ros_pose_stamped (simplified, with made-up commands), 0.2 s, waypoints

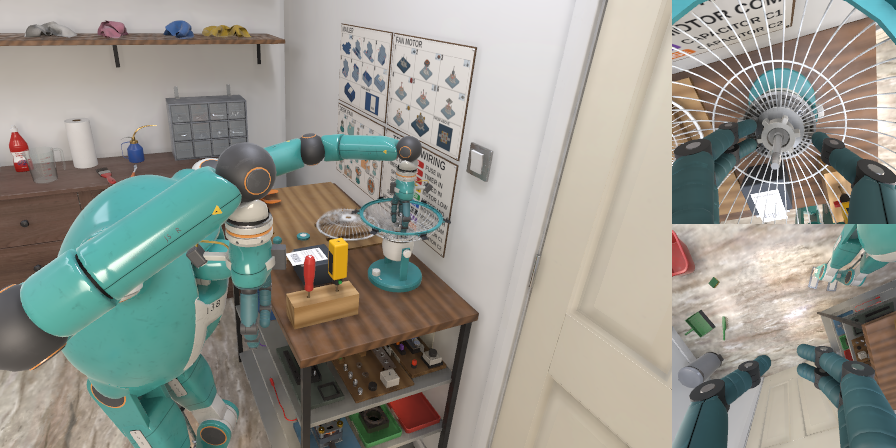R 362 -360 387, 0 -1 -100, -20 98 -1, 28, tips 0 -23 146, 12 22 147, -12 22 146. L 556 421 197, -1 1 -100, 26 -97 -1, 60, tips 0 39 146, 12 -38 147, -12 -38 147. Base. Camera 548 -871 821, -13 89 -44, 99 16 3
right_pose: {position: {x: 0.3617, y: -0.3602, z: 0.3871}, orientation: {x: -0.101, y: 0.995, z: -0.004, w: 0.002}}
right_gripper: {position: 0.0277}
right_thumb: {thumb_x: 0.0000, thumb_y: -0.0229, thumb_z: 0.1455}
right_index: {index_x: 0.0115, index_y: 0.0221, index_z: 0.1469}
right_middle: {middle_x: -0.0115, middle_y: 0.0217, middle_z: 0.1464}
left_pose: {position: {x: 0.5557, y: 0.4206, z: 0.1973}, orientation: {x: -0.991, y: -0.131, z: 0.002, w: 0.003}}
left_gripper: {position: 0.0600}
left_thumb: {thumb_x: 0.0000, thumb_y: 0.0393, thumb_z: 0.1456}
left_index: {index_x: 0.0115, index_y: -0.0376, index_z: 0.1466}
left_middle: {middle_x: -0.0115, middle_y: -0.0379, middle_z: 0.1465}
base: {forward: 0.0000, left: 0.0000, turn_left: 0.000}

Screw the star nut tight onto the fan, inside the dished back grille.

right_pose: {position: {x: 0.3618, y: -0.3602, z: 0.3870}, orientation: {x: -0.101, y: 0.995, z: -0.004, w: 0.002}}
right_gripper: {position: 0.0279}
right_thumb: {thumb_x: 0.0000, thumb_y: -0.0230, thumb_z: 0.1455}
right_index: {index_x: 0.0115, index_y: 0.0225, index_z: 0.1469}
right_middle: {middle_x: -0.0115, middle_y: 0.0218, middle_z: 0.1464}
left_pose: {position: {x: 0.5575, y: 0.4216, z: 0.1974}, orientation: {x: -0.933, y: -0.360, z: 0.001, w: 0.007}}
left_gripper: {position: 0.0604}
left_thumb: {thumb_x: 0.0000, thumb_y: 0.0395, thumb_z: 0.1456}
left_index: {index_x: 0.0115, index_y: -0.0381, index_z: 0.1466}
left_middle: {middle_x: -0.0115, middle_y: -0.0388, middle_z: 0.1465}
